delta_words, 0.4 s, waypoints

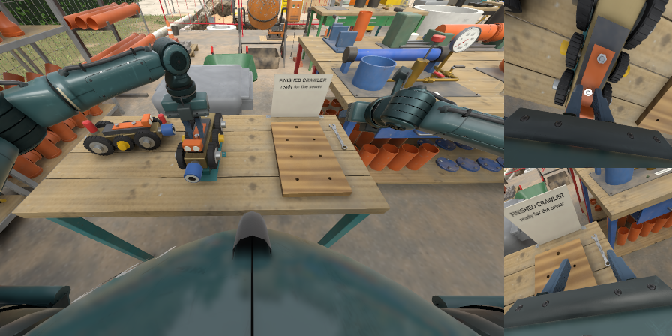R 318 292 454, 14 58 81, 99 0 -17, 68. L -174 332 419, 0 100 0, 99 0 13, 21. Base. Head 0 50. Camera 1297, 0 77 64, 100 0 0

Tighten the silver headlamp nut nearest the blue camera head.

R right 0 L right 0 ccw 54 B500500500
